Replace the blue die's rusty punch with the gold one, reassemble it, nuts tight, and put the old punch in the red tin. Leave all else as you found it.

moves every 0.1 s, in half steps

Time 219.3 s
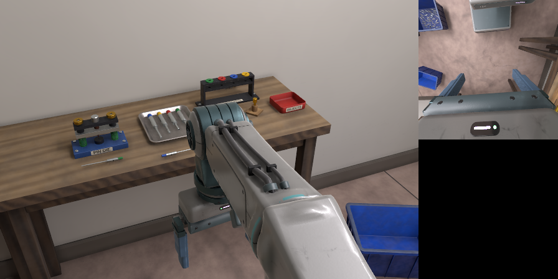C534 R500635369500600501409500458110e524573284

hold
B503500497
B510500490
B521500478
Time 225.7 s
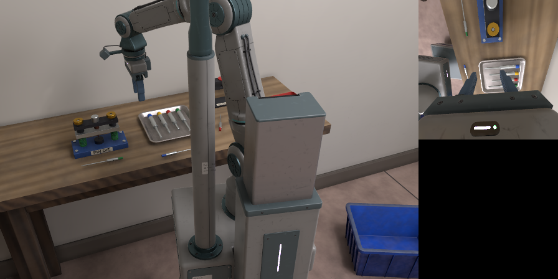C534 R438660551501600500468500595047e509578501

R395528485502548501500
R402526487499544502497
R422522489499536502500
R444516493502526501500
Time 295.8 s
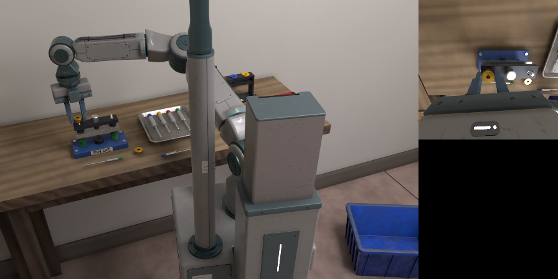C534 R393674538500600500586500551029e480622546

R500500500500448500500
hold
hold
hold
R500488500
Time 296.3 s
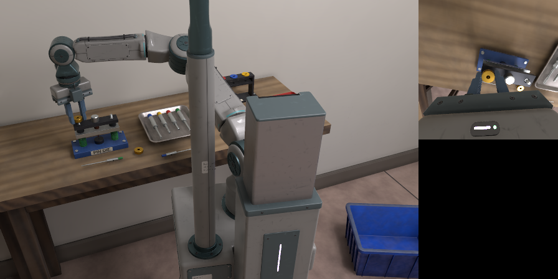C534 R393674538500600500578500562029e480623547

R500476500500504500500
R503462500500530500500e502484490
R508458499500562500500e508474486
R531468490500588500500e531460490
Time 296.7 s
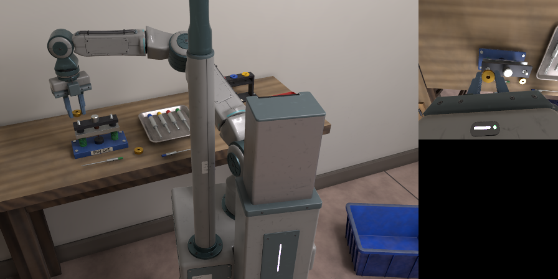C534 R393667538500600500590500544029e480619545

R554484482502600501500e557448496
R572498477500608500500e575440494
R580502476500612500500e579436485
R584504474498614499500e580432473
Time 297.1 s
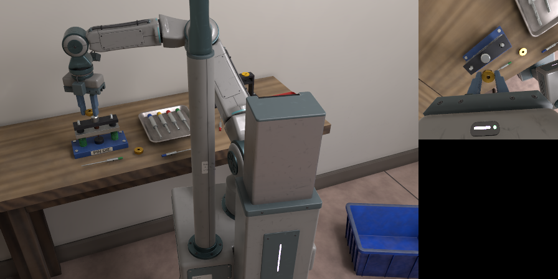C534 R406666534500600500596501471029e494607543

R586504472498614499500e578428462
R583504473500616500500e574426447
R583504473500616500500e572428433
R583504473498614499500e566430419
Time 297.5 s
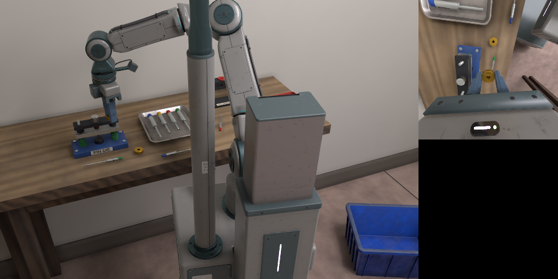C534 R424667528499600500544501410029e511592533

R582506474498614499500e558432407
R572518477500614500500e543440401
R560532481501614498500e522454406
R541554487498614499500e495472431
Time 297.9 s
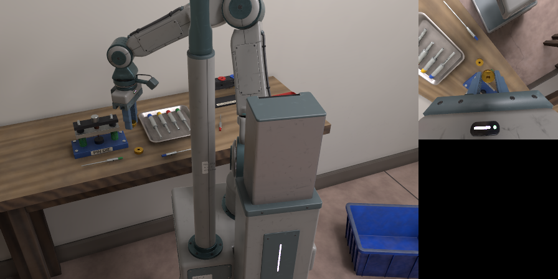C534 R439671524500600500464500407029e520580513

R526574491500612500500e476488464
R512590496500604500500e464504502
R504596498500590500500e456516525
R500588500500556500500e458520536
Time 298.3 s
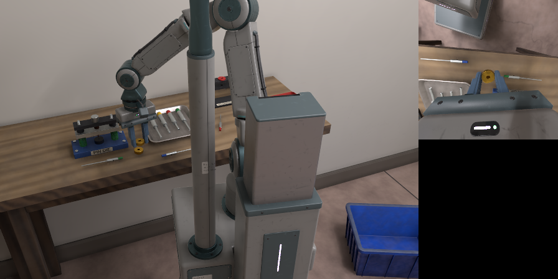C534 R442689523500600500410500455029e513580511

R500572500500522500500e466520535
R501552498e477518530
R500534500e483514520
R500516500e491506509
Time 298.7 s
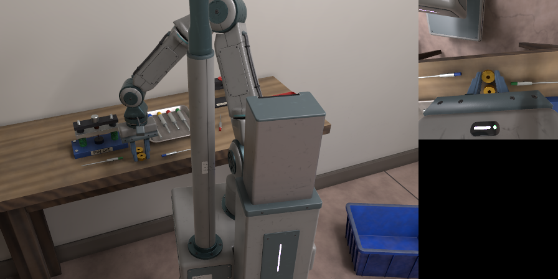C534 R442701523500600499407500464029e507583517

R500506500502500501515e498502503
hold
R500500500500500500500
hold
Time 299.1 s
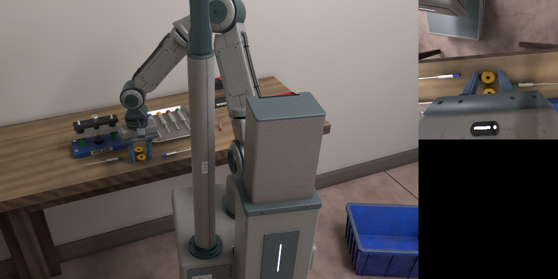C534 R442702523500600500407500464044e507584518

hold
hold
R500476500
R500452500
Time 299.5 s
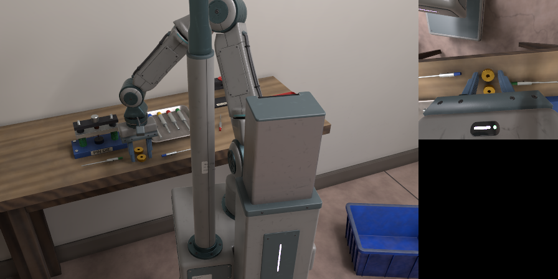C534 R442698523500600500407500464044e508583517

R500426500
R500412500
R499400502
R494400505
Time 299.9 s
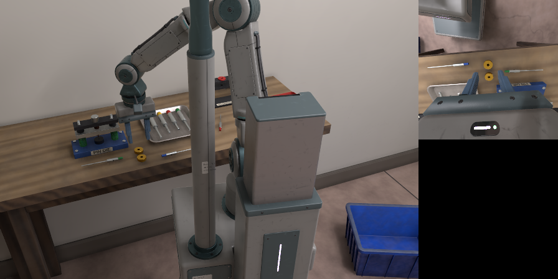C534 R442680523500600500407500464044e515577505

R474408516
R453424525e491508523
R429454538e471526570
R416480546e448542591
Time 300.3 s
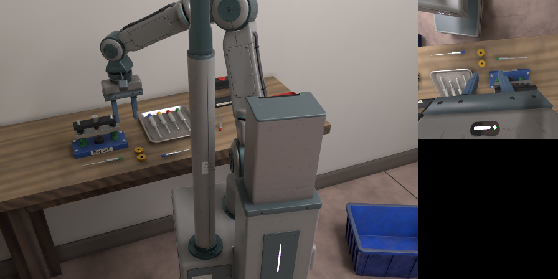C534 R431666529500600500407500464044e514578507

R408498551e434550588
R407504549e428554574
R408506548e423556561
R413510547e427556549
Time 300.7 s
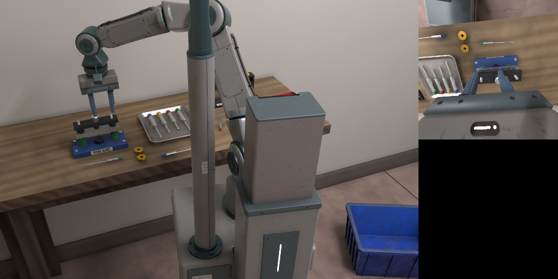C534 R412667539500600499407500464044e499589523

R436522536e441546535
R460538523e460534526
R481542509502500501500e479522517
R495538504
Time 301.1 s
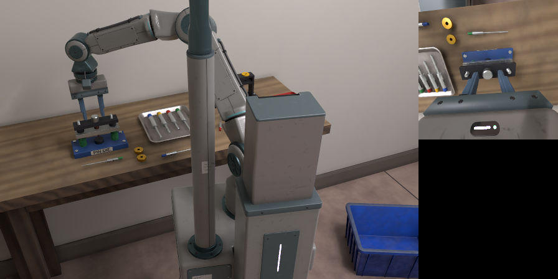C534 R404674543500600500406500465044e489597529

R501524498
hold
R500500500
hold
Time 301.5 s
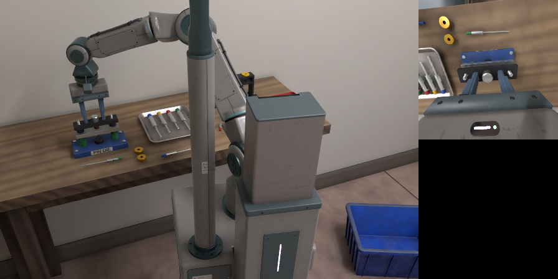C534 R404676543500600500406500465044e489598530

R500498500500500500460
R501500498500500500460
R501500498500500500471
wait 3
R500478500
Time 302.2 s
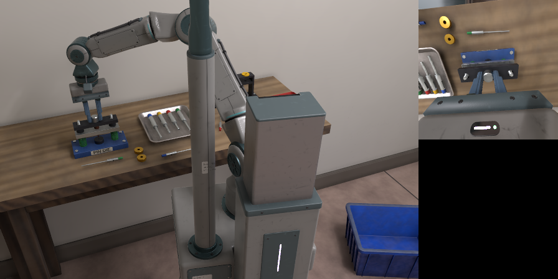C534 R404676543500600500406500465023e489598530

R500454500
R500436500
R499432504
R500444532
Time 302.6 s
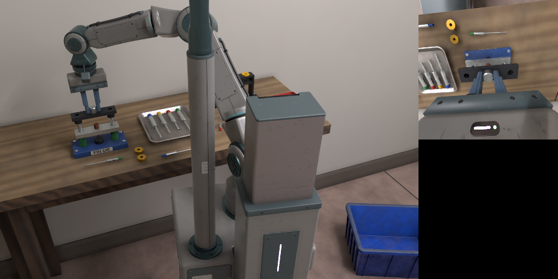C534 R404666543500600500407500464023e490595527

R501462564
R502488594e489534536
R501508603e485544546
R501544589
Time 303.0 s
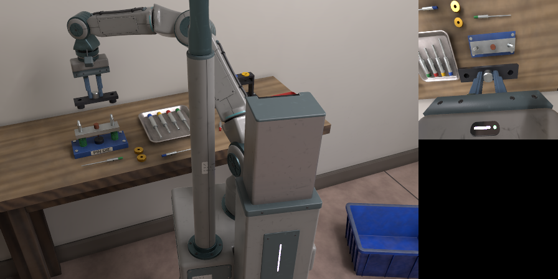C534 R404662560500600499407500464023e488601533

R501576562
R501598530
R501602508
R503592500
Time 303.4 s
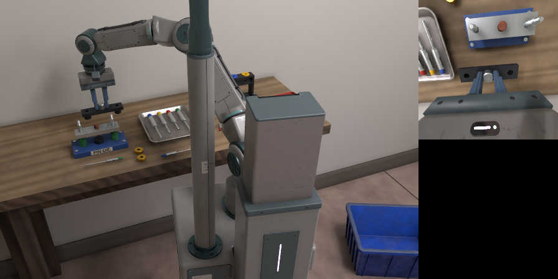C534 R404681568500600500406500465023e486608540

R502572497e496524519
R501550498
R502532497
R501514498
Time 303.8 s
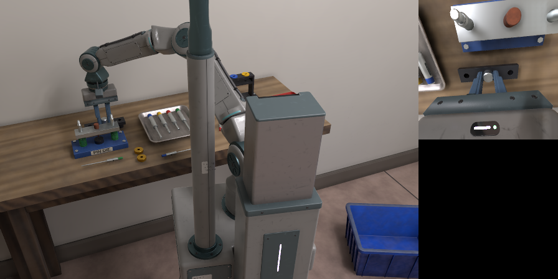C534 R404694568500600500406500465023e486612543

R501504498500500500517
hold
hold
hold
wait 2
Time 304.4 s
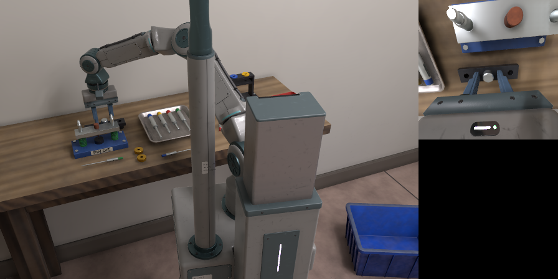C534 R404694568500600500406500465040e485613543

R500476500
R500448500
R498418499
R501404496503500500497
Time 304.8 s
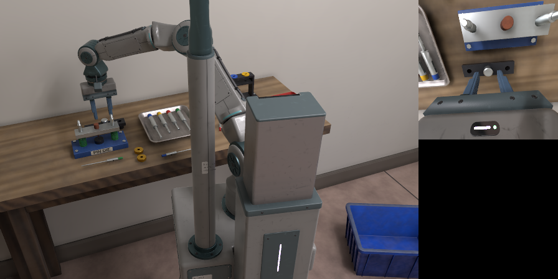C534 R404685568500600500406500465040e486609541

R500404476512500504500
R500418451523500509500e531432446
R500450427534500511500
R502482413541500514495
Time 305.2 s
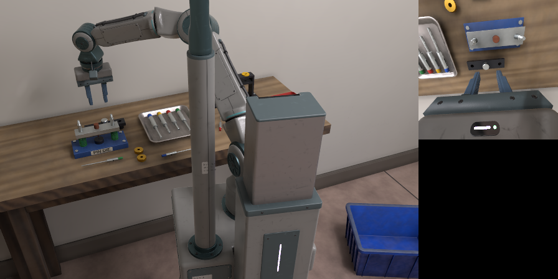C534 R404669559495599515406500465037e492596530

R500504410541500514500
R502518421537500514500
R501536450523500509500
R502550477
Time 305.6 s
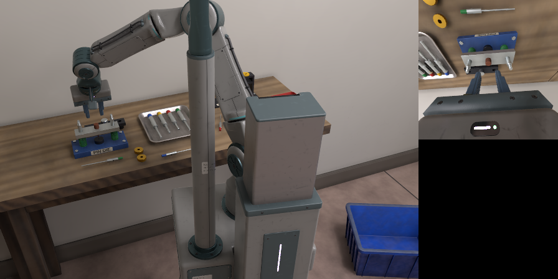C534 R404672543486591539406500465032e494586513

R501552496502500501500
R500546500
R500526500
R500510500500500500468
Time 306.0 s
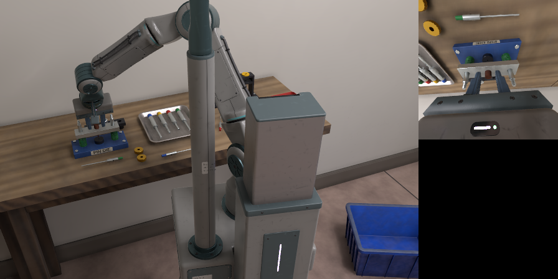C534 R404681543485591540406500465032e491588514

hold
hold
hold
hold
hold
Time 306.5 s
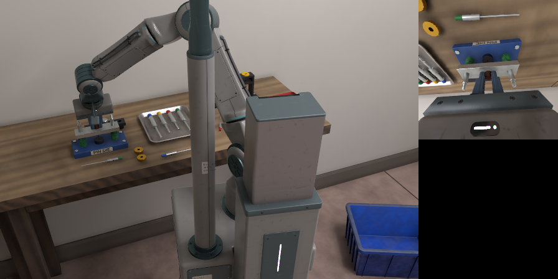C534 R404682543485590540406500465014e491588514

R500474500e512496504
R500450500e520488497
R502428501
R502420501
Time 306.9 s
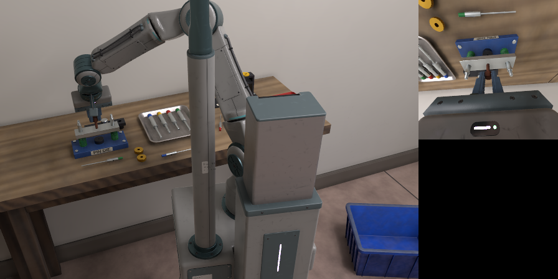C534 R404673543485591540406500465014e494585513

R517412507496508499500
R541412512492520497500
R574438520485536497500
R598470525481548496500
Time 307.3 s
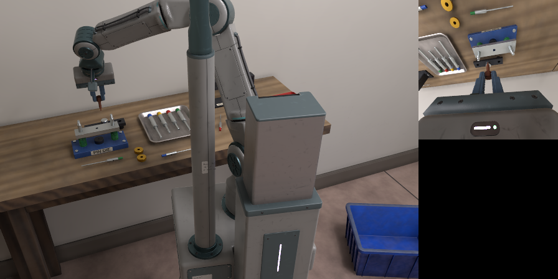C534 R412656545491593536403500478014e501581508

R612494532478554497500
R613502530478556499500
R614504529477558501500
R613504528478556504500
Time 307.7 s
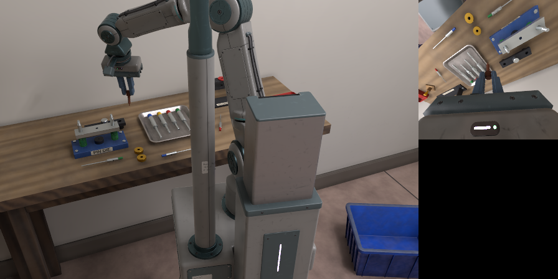C534 R435656551503598522401499517014e511577502

R610504528478556507500
R610504528480556508500
R609502530480556508500
R606502530482556512500
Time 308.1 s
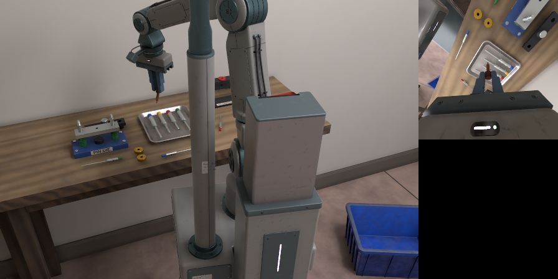C534 R458657557503600505416500555014e518575497

R606502530482556515500
R606502530484556516500
R605502532486556517500
R602502532489556519500
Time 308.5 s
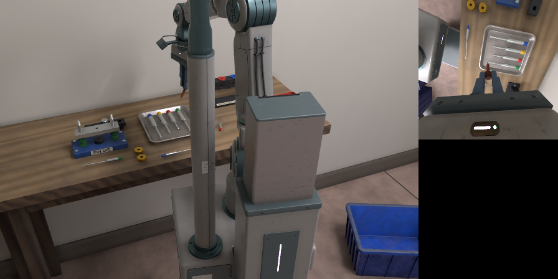C534 R480657564491599494445500583014e523573493

R602502532492556519500
R602502535492554519500
R601502537495554521500
R603502538497556522500
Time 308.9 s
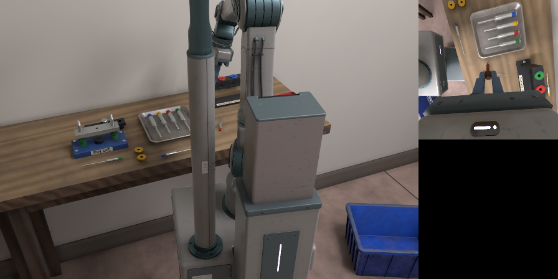C534 R501658572474596495481500598014e527573492

R603500538499556522500
R603502541501556520500
R603502541502556521500
R605502542507556522500
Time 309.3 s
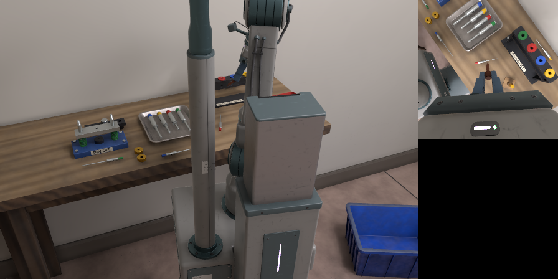C534 R522658581460591509522500598014e532574494

R605502542509556521500e535506510
R605508542511556520500
R605520542513554519500
R601534541515552518500
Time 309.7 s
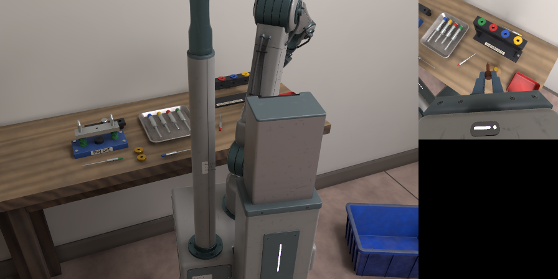C534 R544660590454583533558500582014e539575497

R596548541517548517500
R591558537518546515500
R588562535520544514500
R580562532518540513500
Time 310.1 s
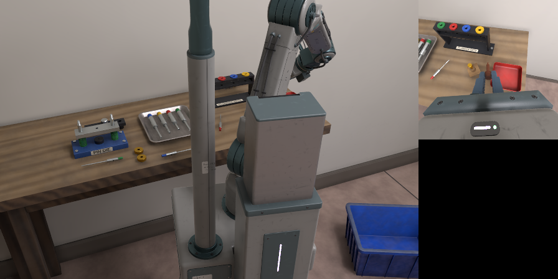C534 R564671598460572557582500558014e549579503

R565552526516532509500
R546538518511522505500
R523518509506512502500
hold
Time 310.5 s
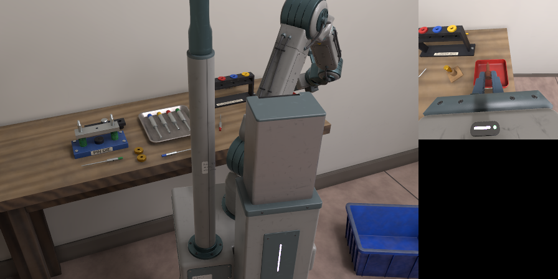C534 R575679602467565569590500543014e557583508

hold
hold
hold
R500500500
R497510505500502500500
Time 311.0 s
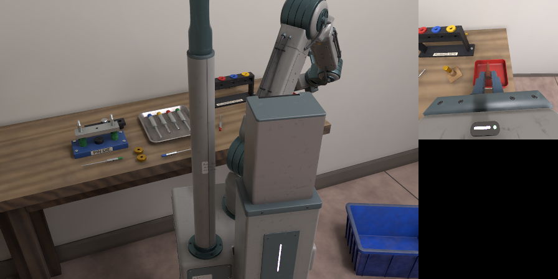C534 R574679602468565569590500543014e556583508

R492528514500504500500
R487544522500506500500
R487554525500508500500
R489554519e530524526
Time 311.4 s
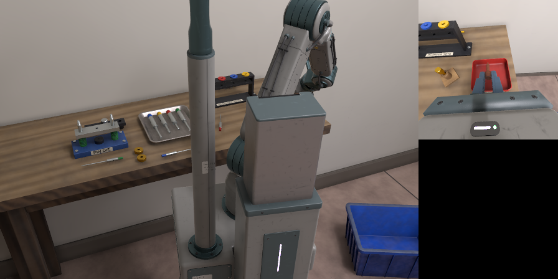C534 R572687606470565570592500539014e559586512

R495550511500504500500
R498542503
R497536500
R499526502
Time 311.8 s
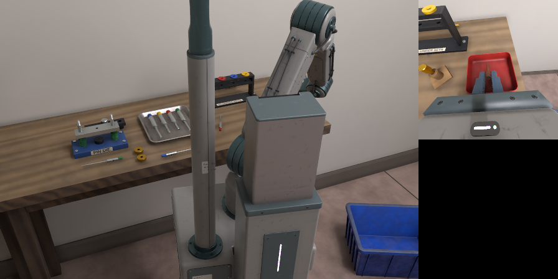C534 R571696608472565571593500537014e565590516

R500512500
R500502500500500500516
hold
hold
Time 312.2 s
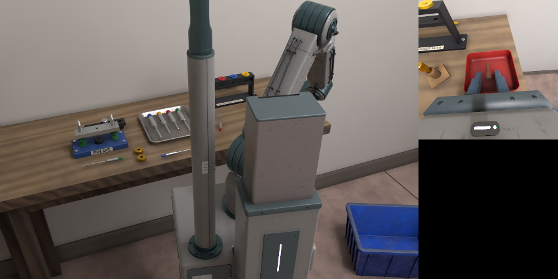C534 R572698608471564571593500537030e566591517

hold
hold
hold
R500478500
R498452499500498500500
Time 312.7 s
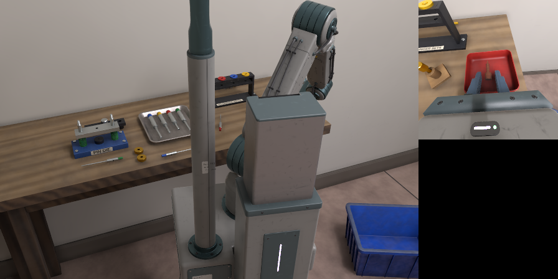C534 R572697608471564571593500537030e565590517

R492430497493490495500
R483424496486482492500
R473422493473470486500
R465428488465458480500
